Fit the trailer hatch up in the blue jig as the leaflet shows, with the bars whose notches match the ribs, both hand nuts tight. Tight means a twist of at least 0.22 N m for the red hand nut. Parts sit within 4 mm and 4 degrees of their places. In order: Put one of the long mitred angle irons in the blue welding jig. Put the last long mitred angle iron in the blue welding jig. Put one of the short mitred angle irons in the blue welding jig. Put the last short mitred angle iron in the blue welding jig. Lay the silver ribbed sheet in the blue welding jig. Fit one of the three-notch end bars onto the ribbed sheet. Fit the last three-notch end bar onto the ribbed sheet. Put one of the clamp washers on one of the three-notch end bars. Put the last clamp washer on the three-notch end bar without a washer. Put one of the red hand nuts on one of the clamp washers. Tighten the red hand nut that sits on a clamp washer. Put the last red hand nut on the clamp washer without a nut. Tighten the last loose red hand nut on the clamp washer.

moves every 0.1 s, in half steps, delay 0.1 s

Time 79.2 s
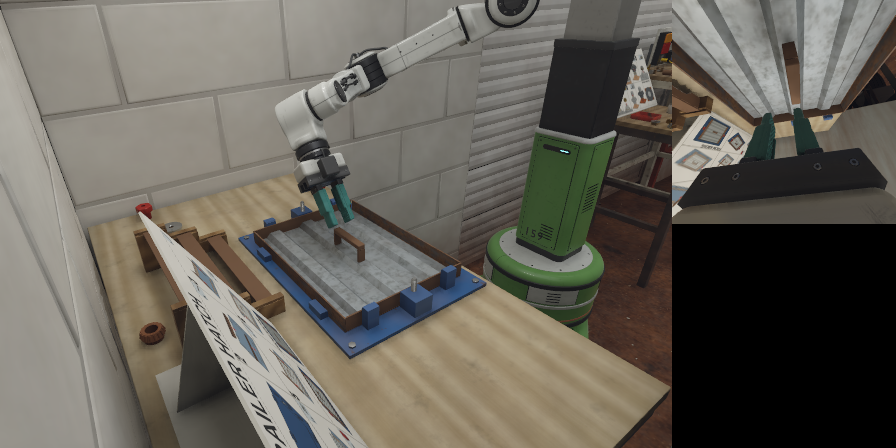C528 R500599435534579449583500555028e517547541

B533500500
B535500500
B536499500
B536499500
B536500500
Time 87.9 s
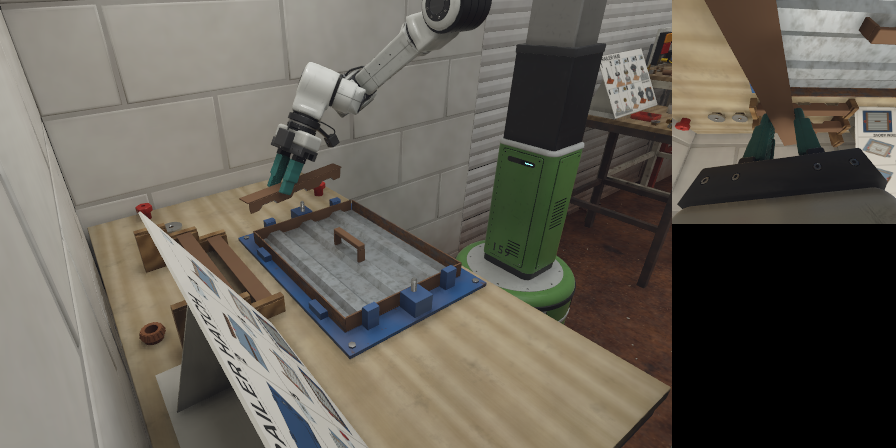C528 R470594465458586470566507425030e518563561

R520562533504526498500e548534505
R513568521504516498500e536524504
R507554510502508498500e524514501
R504530504e514508501
R502512502e504502500
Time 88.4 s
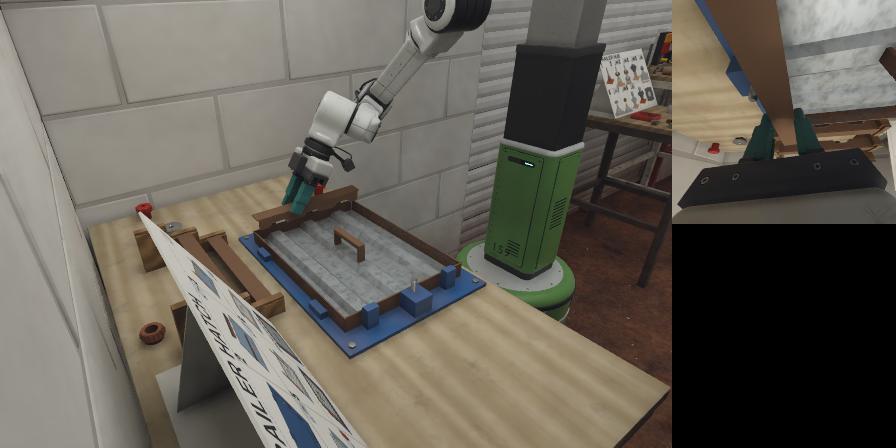C528 R473608470455586478555508417030e528570562

hold
hold
R500498500
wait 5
R500498500
hold
hold
R500498500
R498500500498500500500
R498508500
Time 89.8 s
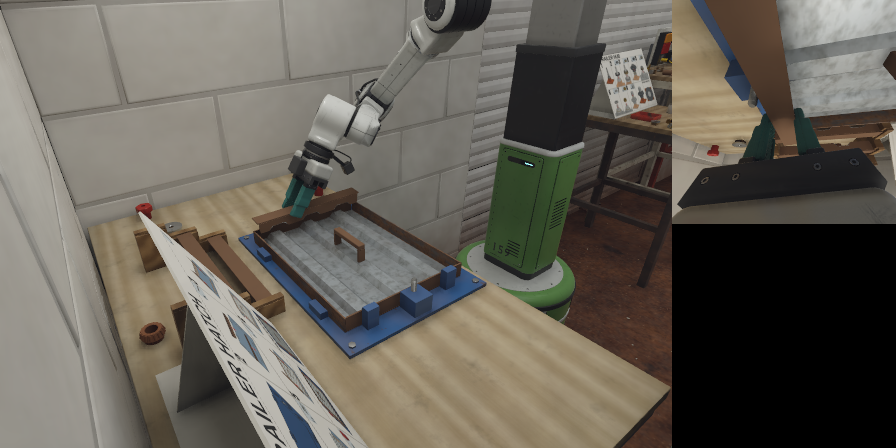C528 R473609469455586478555507417030e528570562

R500514500
R502518500
R502518502500500498500
R502514500498500498500
R502510498496500496500
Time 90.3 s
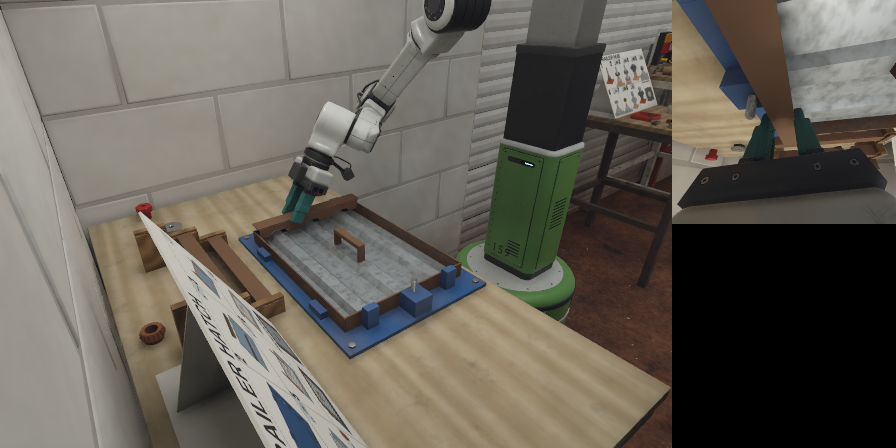C528 R473613469455586477555506417030e530571562

R502508500494500496500
R500508500494500496500
R500506500494500496500
R502504500
hold
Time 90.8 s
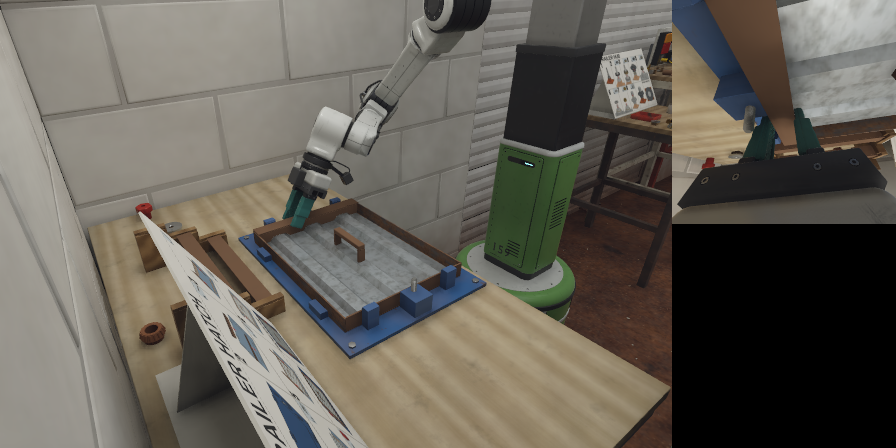C528 R473616469458587472555500417030e532571563

hold
hold
R500502500498500500515
R500502500498500500509
R500502500500500500500
hold
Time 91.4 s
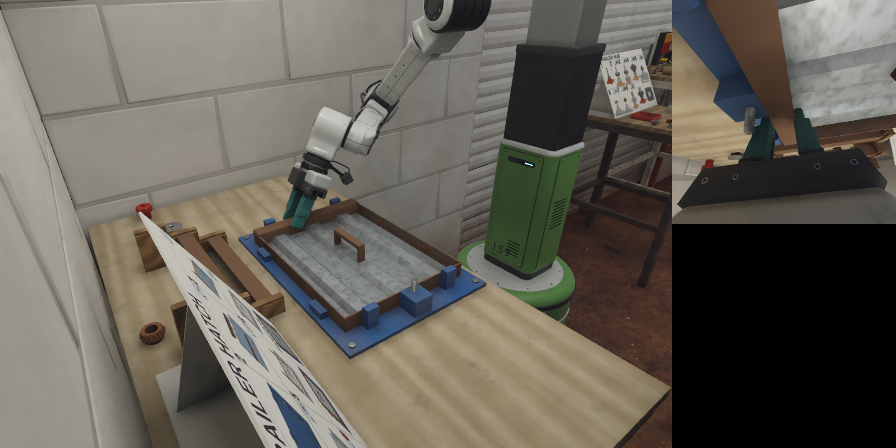C528 R473616469458586472555500417030e532571563

hold
hold
hold
hold
R500490500
R500478500
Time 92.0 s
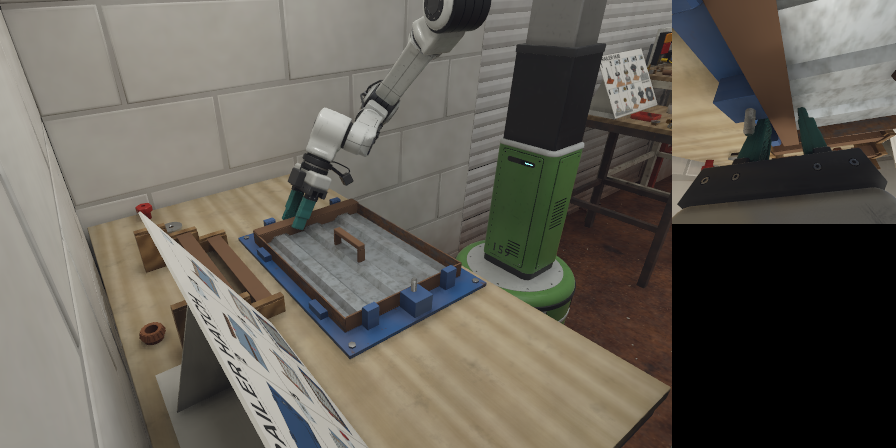C528 R473616469458587472555500417039e532571563

R500458498500498498500
R498444498502496496505
R496446494509486490500
R495456490513476485500
R493466486515472483500
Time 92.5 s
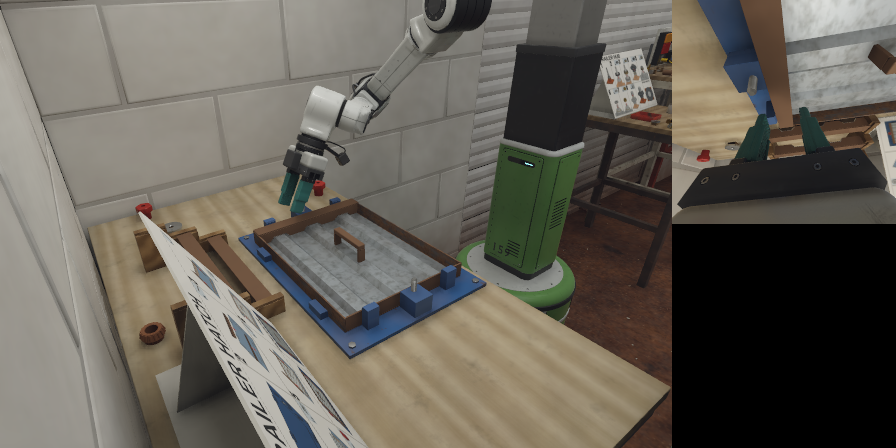C528 R472604468467591473563500423044e521564563

R491474483517472483500
R489480483517472483500
R487482483517472485500e428444472
R485484481519472485500
R485486479519472487500
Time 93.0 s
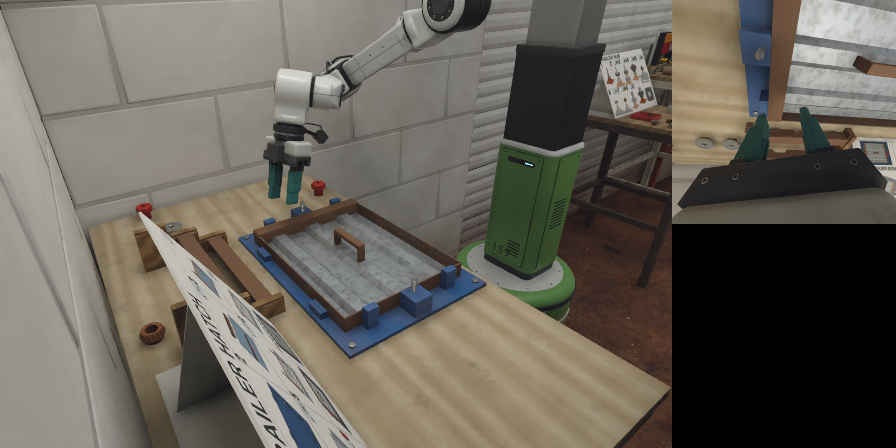C528 R469598463487598483581500442044e500549555

R483488481519472487500
R483490481521472489500
R481492481523472491500
R479494481523472491500
R479494481523472491500
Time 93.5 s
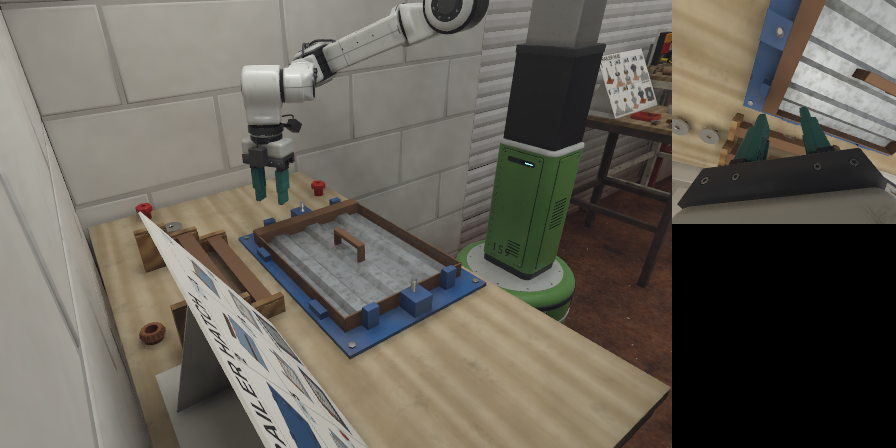C528 R464596458500600501594500465044e486538541

R479494481522472493500
R479496481522472495500
R477498481522474497500
R477498481522472497500
R477498481524472499500e478466429
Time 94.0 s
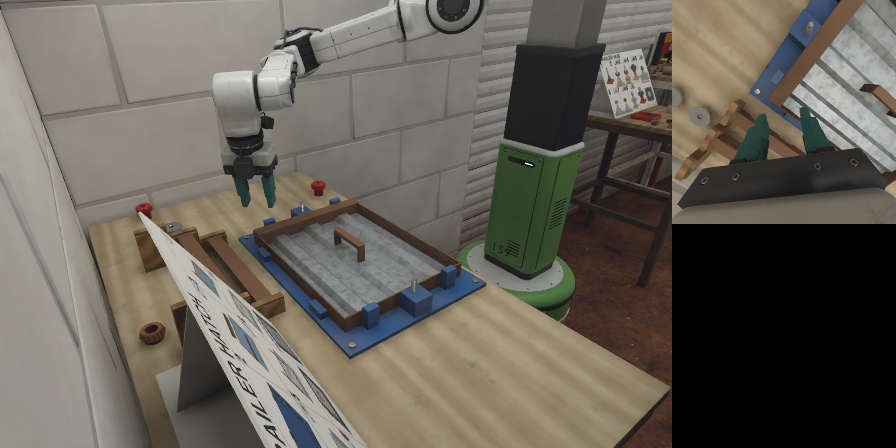C528 R458595453502598522600500491044e478530523

R477502481524472501500e480456429
R475502480524472501500e484452429
R475502480522472501500e490466429
R473502478522472503500e496480432
R473506480524472505500e500486432
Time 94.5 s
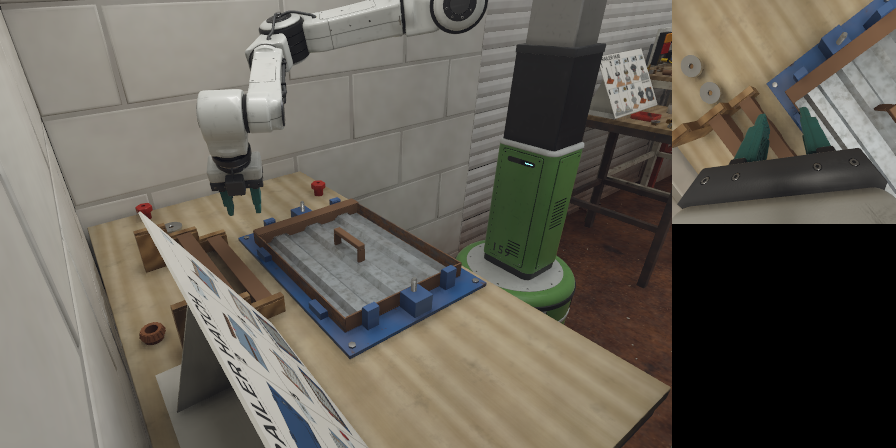C528 R451596447493590542598500517044e474521504

R475508480524472507500e502480430
R475510480522472507500e504478430
R475512480521472509500e510488440
R477516483521472511500e511504447
R479520485519472511500e511512451
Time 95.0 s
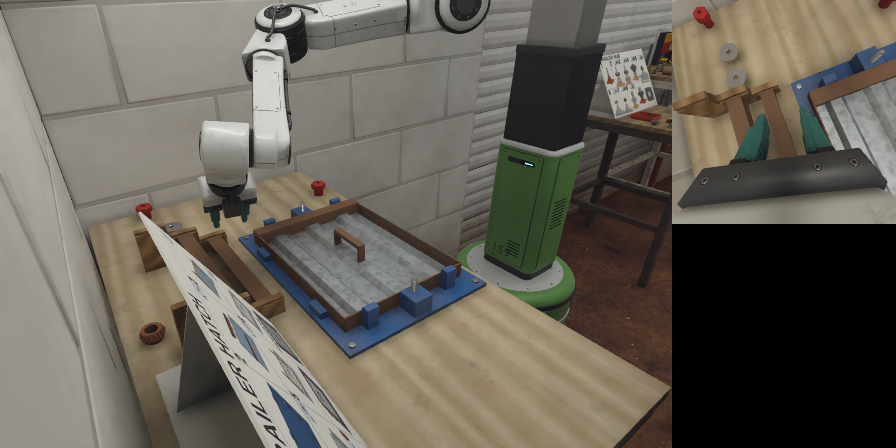C528 R445599442474578556591500542044e476518486

R483534487517476509500
R487542489513480509500
R492538494508488506500
R498526498502496502500
R500512500
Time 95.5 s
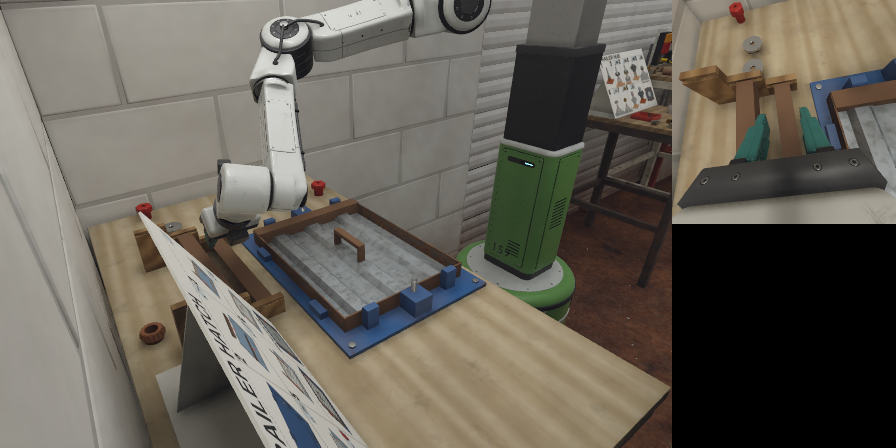C528 R441608440461570559584500555044e479524478

hold
hold
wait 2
R502506500
R502516500
R502530500
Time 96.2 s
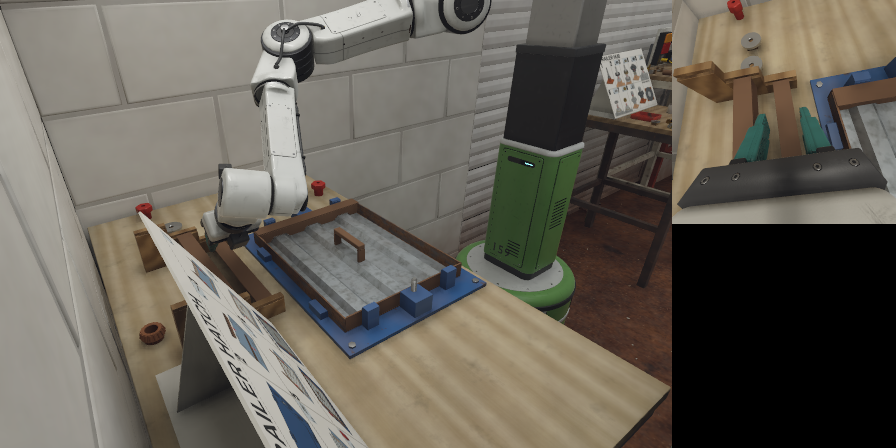C528 R442610440461571559584500555044e479526478

R500536502
R502532502
R500520500
R500510500498498500500
R500504500
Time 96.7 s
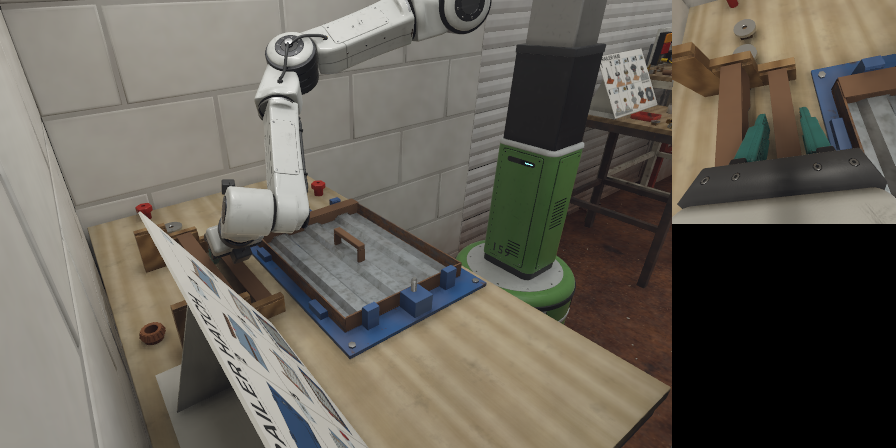C528 R442617440461571559583500555044e481530477

hold
R500498500500500500460
R500498500500500500460
R500498500500500500460
hold
R500500500500500500462
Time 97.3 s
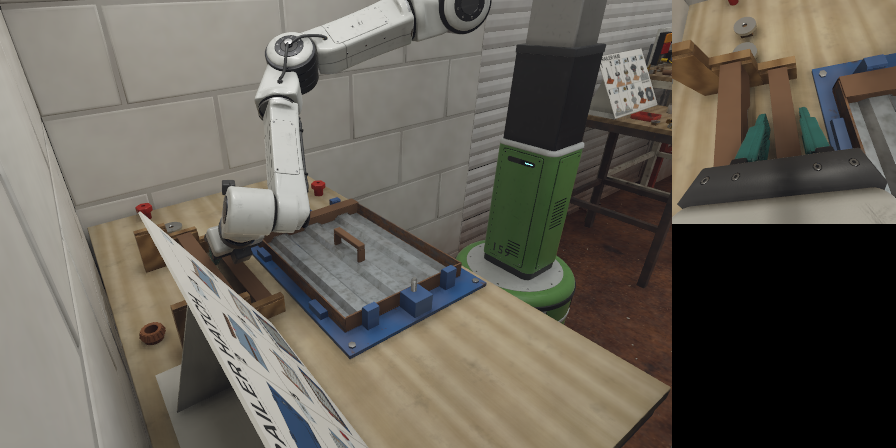C528 R442617440461571558583500555033e480530477

hold
hold
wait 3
R500490500
R500480500e496482502
R500464500e492470506
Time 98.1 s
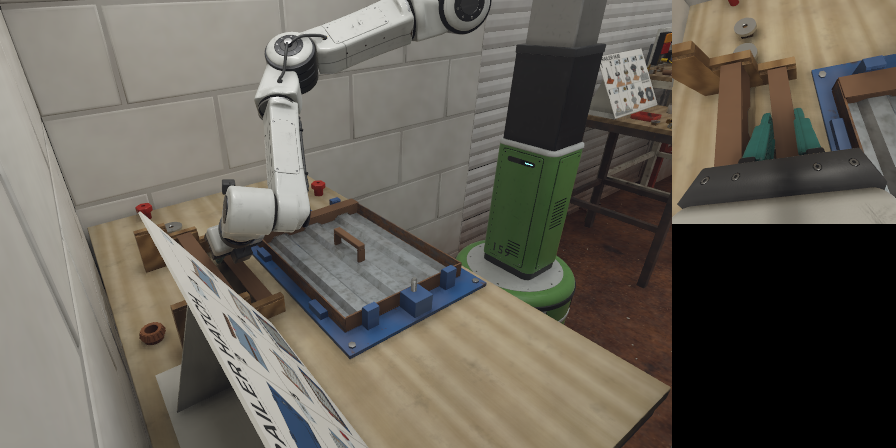C528 R441616440461571559583500556030e480529477

R502454500e489468511
R502458500e490474507
R500470502
R500484500
hold
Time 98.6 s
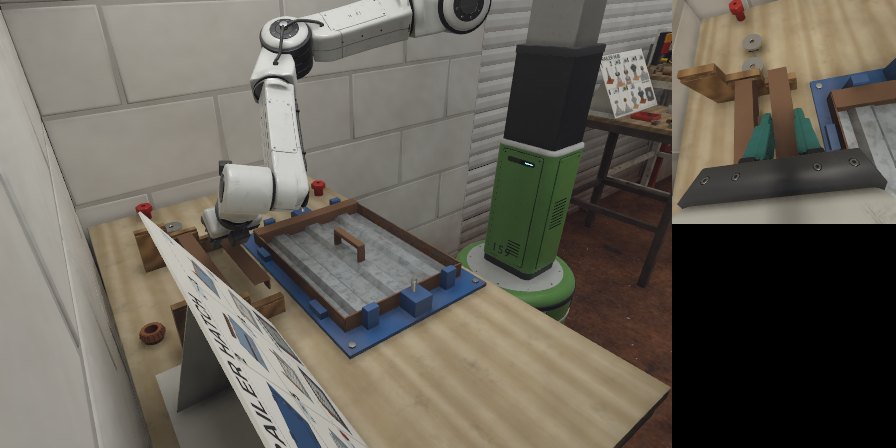C528 R442607440461571559583500556030e478523479

hold
hold
hold
R506484496
R512470495500496500500
R523458487500484500500
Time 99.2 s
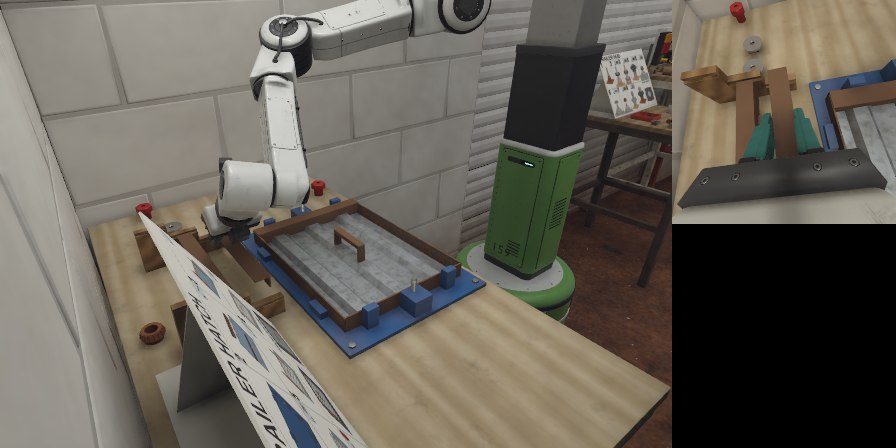C528 R443604440460571558582500557030e478521480

R535456480498472500500
R548460473498466500500
R554468471500464502500e496468502
R556474469500464502500e500470494
R560480468498464500500e500478494
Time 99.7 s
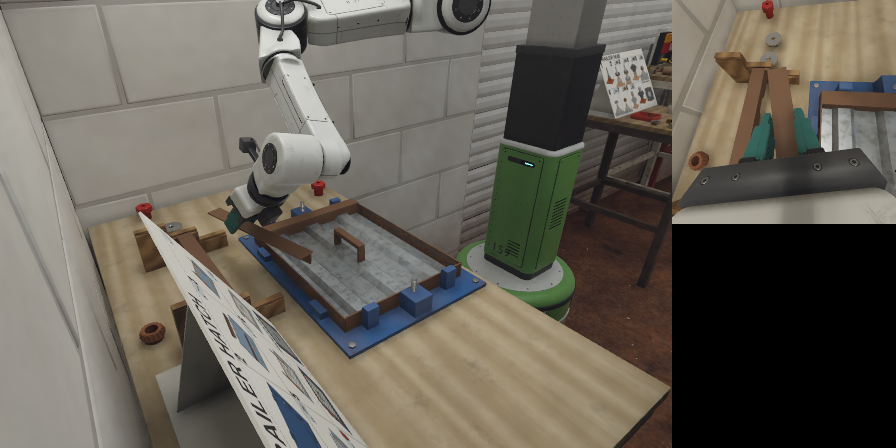C528 R455595433443570543561502579030e476512482

R560484466498464500500e503478486
R562490468500464500500e503488484
R560484466498464500500e505486484
R564492468498464498500e505490482
R564492466498464500500
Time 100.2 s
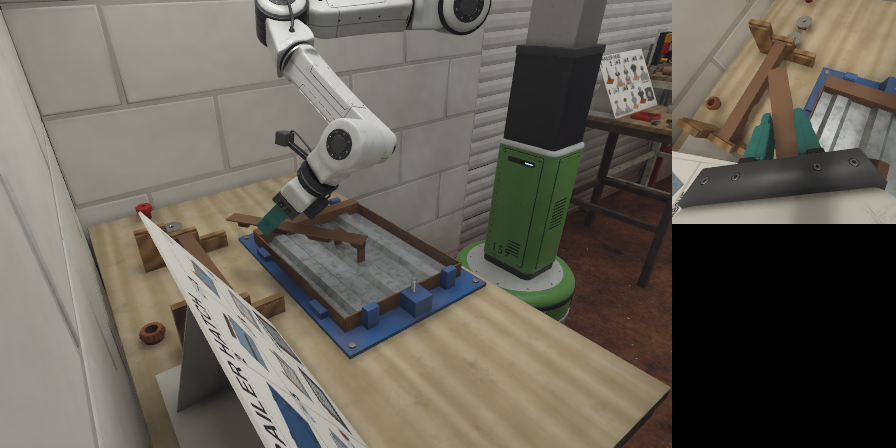C528 R471591423432571520531503595030e477508478

R566500466498462500500
R564496466498462500500
R564498466498464500500
R564500466498464500500
R566504466500464500500
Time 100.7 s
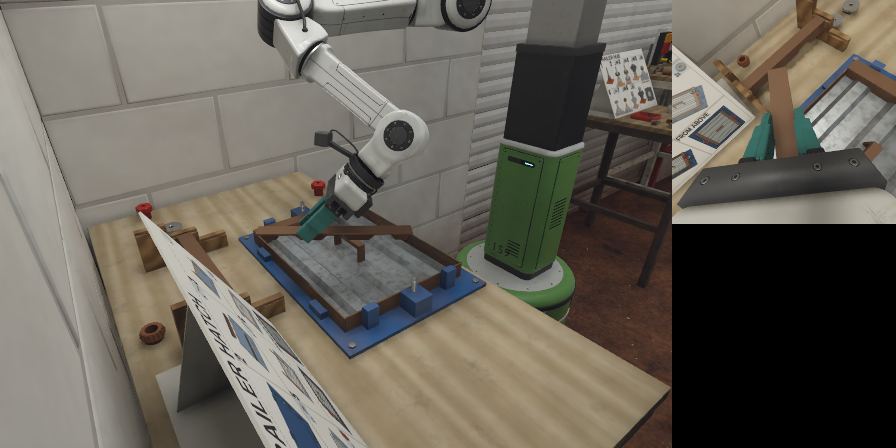C528 R489592413429570494497505600030e479508471

R566506466500464498500
R566508466498464498500e514500465
R566510468498462498500
R568514468498462500500
R564520468498464500500
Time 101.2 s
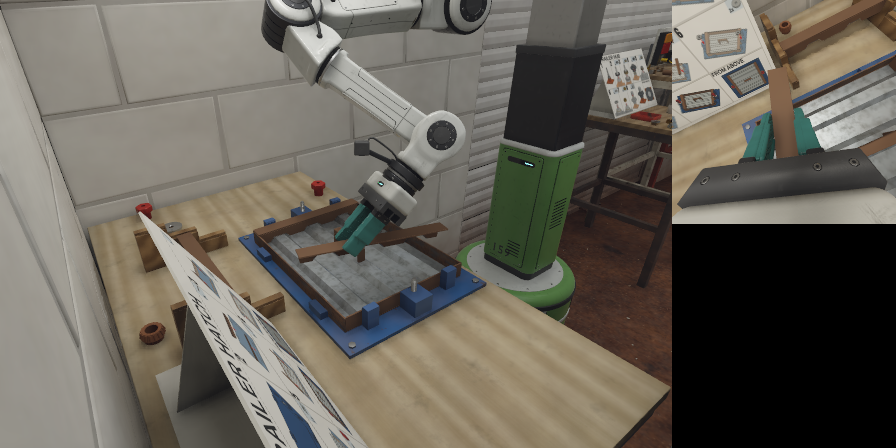C528 R507595404435570469463506593030e484509462

R562530470498466498500e513534481
R547546477500474498500e506568502
R533556486500484498500e505590516
R516546495e505568514
R504526500
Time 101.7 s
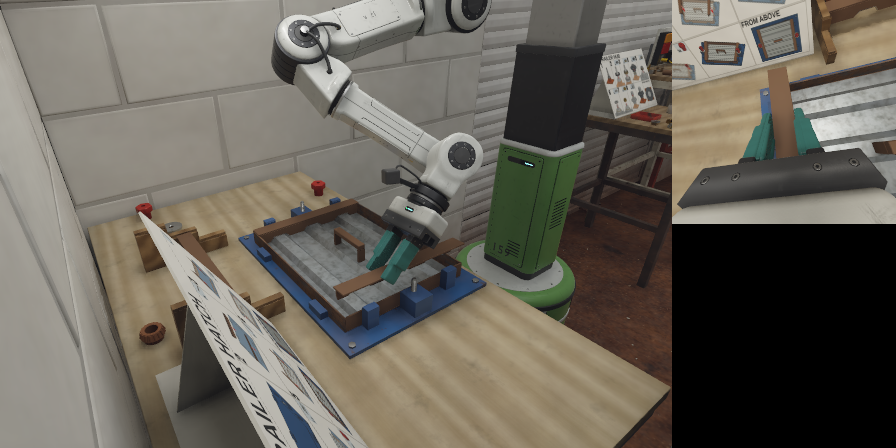C528 R518607399443570457445507583030e486525461

R500510502
R500502502
hold
hold
R500498500
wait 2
R500500502502500500500
R500502502
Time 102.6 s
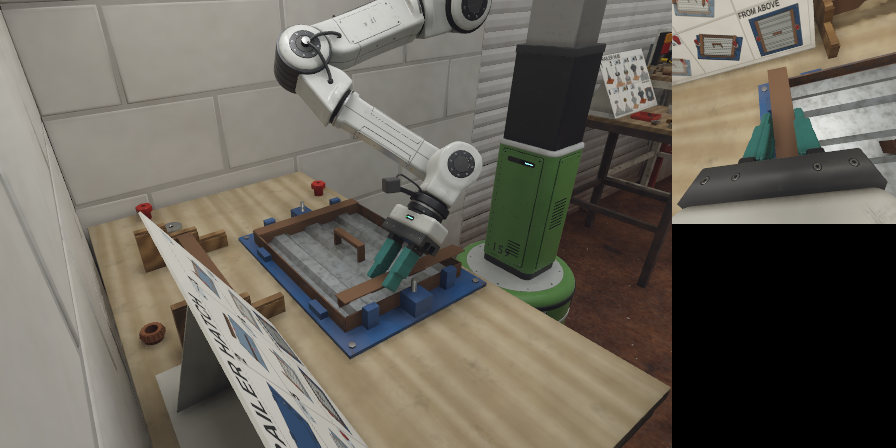C528 R518608399443570457445507583030e486526461

R500508502e502516506
R500514500500498500500e501526512
R500518500e501530514
R502518502e503528512
R500514504502500500500e506520504
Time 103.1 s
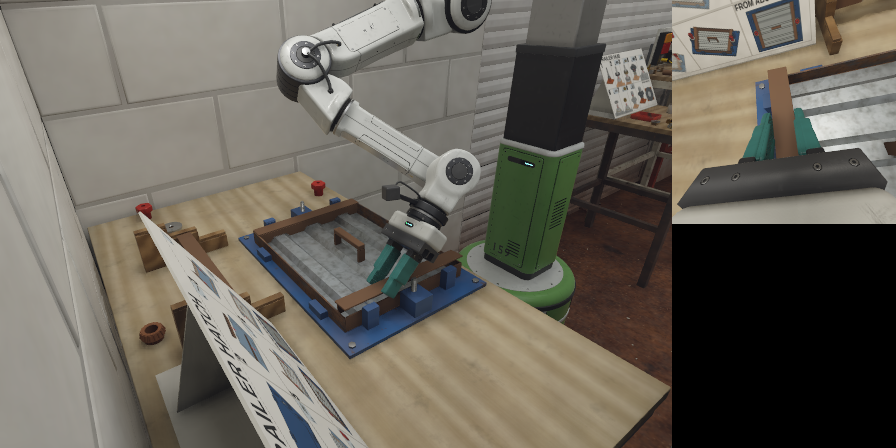C528 R518613399443570457445506583030e487533464

R498510502504500502500
R500510502508500502500
R502508502508500504500
R502506502506500504500
hold
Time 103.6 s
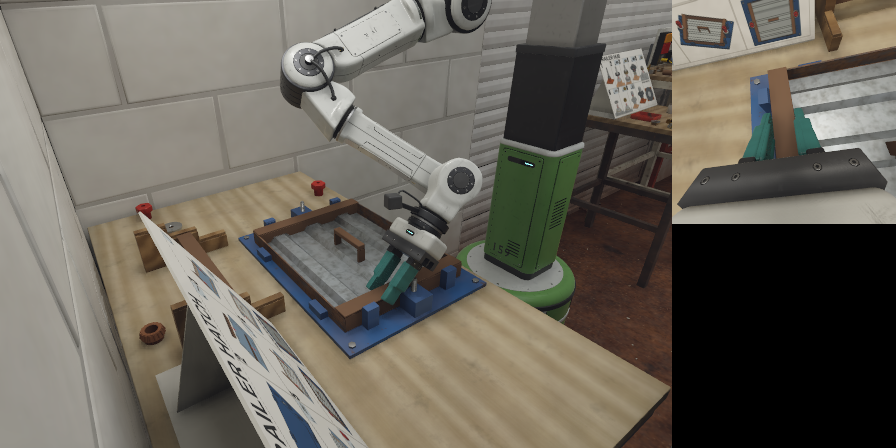C528 R517615399441570460445501583030e488534462

R502504500
R502504500502500502500
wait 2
R502504502500500502514
R502504502500500502509
hold
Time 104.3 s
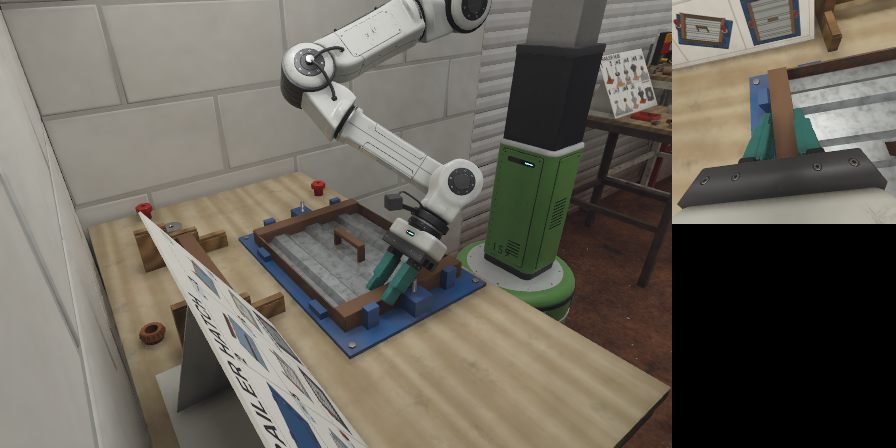C528 R517615399441571461445501583030e488534462

hold
hold
hold
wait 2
R504494502
R502482502
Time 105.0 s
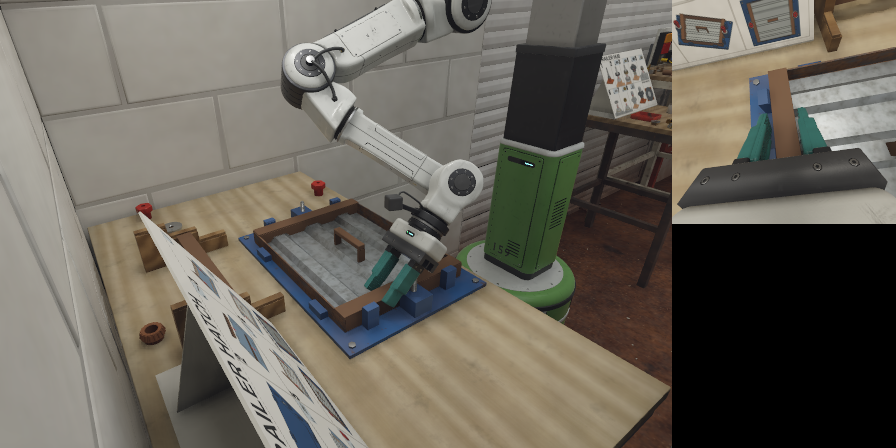C528 R517615399441570461445500584039e488534462

R500460502
R496442508502500500519
R483430523
R467426542500500500500
R450434559
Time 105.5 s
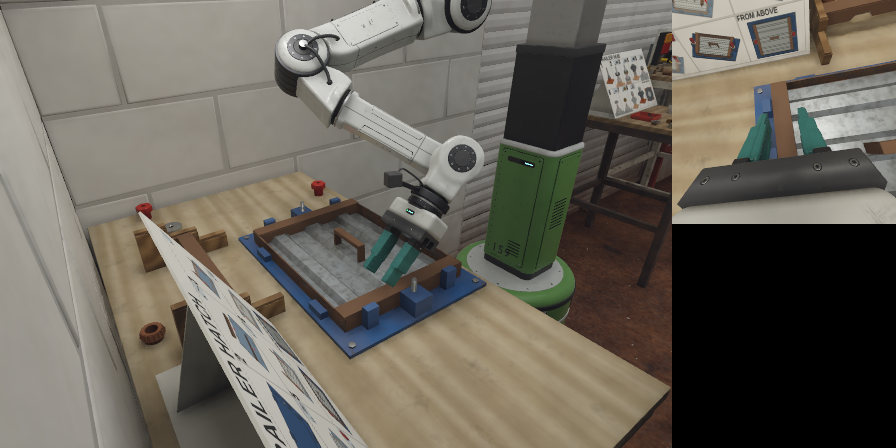C528 R515602403441571461445500583039e482524468

R442450569e459434580
R435464574e464458602
R432470572e468496638
R426476572e480522659
R424480570e493510656
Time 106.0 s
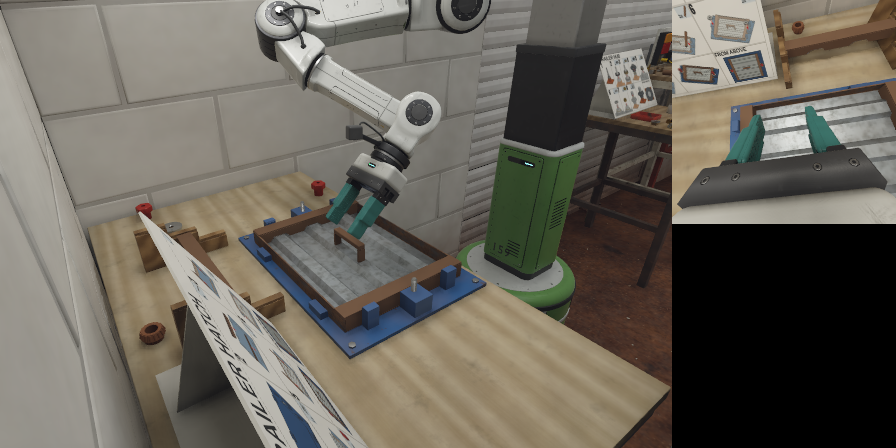C528 R498590421441571461445500583058e474517500

R420486567e502476632
R418488563e507450611
R414492561e514444601
R412496557e518450593
R409498553e524472594
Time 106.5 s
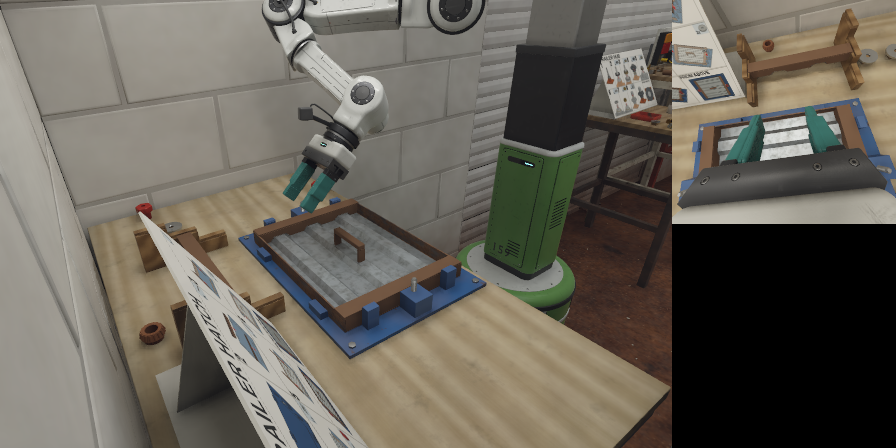C528 R474587440441570461445500583058e477506531

R409502549e529496592
R407502547e530494572
R405506542
R402508536
R402512532
